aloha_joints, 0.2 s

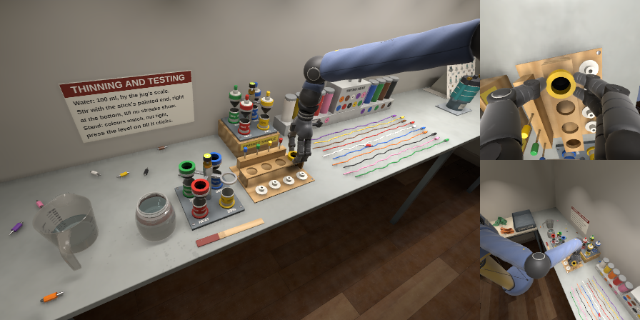R joints 97 72 -122 87 -65 3 -44, 671 -715 82, 0 -1 -100, -86 51 -1, 46, tips 0 -35 176, 15 33 178, -15 36 178. Torso joints 830. Base. Camera 280 45 695, 53 -57 -63, -69 -72 7
[1.694, 1.249, -2.122, 1.517, -1.135, 0.045, -0.762, 0.30, 0.000, -0.035, 0.176, 0.015, 0.033, 0.178, -0.015, 0.036, 0.178, 0.830, 0.000, 0.000, 0.000]

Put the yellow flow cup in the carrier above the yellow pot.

[1.737, 1.266, -2.096, 1.548, -1.201, 0.041, -0.751, 0.21, 0.000, -0.024, 0.174, 0.015, 0.023, 0.176, -0.015, 0.025, 0.176, 0.831, 0.000, 0.000, 0.000]
